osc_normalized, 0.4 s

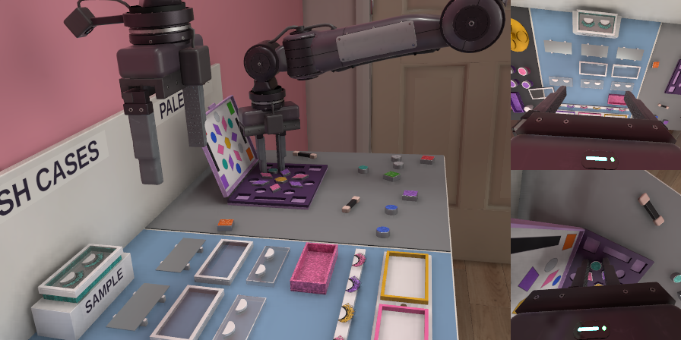R 496 -264 22, 0 0 -100, -86 -51 1, 26. L 469 201 208, 0 0 -100, 0 -100 0, 110. Base. Camera 212 715 391, 29 -89 -35, -96 -29 -7

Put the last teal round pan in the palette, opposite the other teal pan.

[-0.007, -0.001, 0.049, 0.000, 0.000, 0.000, 0.53, 0.000, 0.000, 0.000, 0.000, 0.000, 0.000, -1.00, 0.000, 0.000, 0.000]
